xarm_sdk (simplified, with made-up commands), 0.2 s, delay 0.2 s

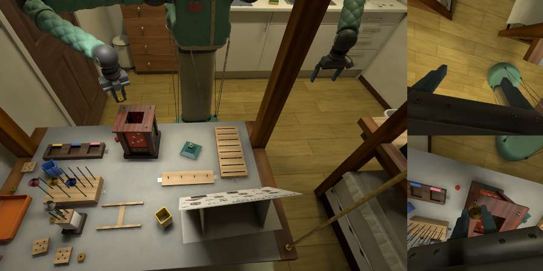R 539 -422 279, 0 0 -100, -41 91 0, 24. L 479 598 284, 0 0 -100, 0 -100 0, 110. Base. Camera 1317 -161 937, -62 10 -78, 12 99 3
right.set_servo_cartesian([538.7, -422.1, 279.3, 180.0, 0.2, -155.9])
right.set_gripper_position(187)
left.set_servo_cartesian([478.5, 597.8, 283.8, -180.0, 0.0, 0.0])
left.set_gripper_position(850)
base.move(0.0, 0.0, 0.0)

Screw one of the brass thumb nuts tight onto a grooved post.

right.set_servo_cartesian([539.4, -421.8, 268.9, 180.0, 0.2, -155.9])
right.set_gripper_position(81)
left.set_servo_cartesian([478.6, 597.7, 283.9, -179.9, 0.0, 0.0])
